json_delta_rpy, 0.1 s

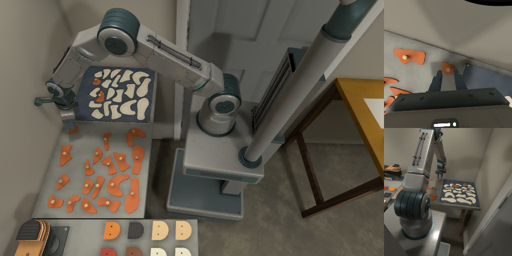R 673 57 853, 17 10 -98, 50 -87 0, 28. Base. Camera 159 539 1687, -1 -55 -84, -99 -11 8

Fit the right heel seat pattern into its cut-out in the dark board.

{"arm": {"position": {"x": -0.9, "y": 0.5, "z": -5.1}}}
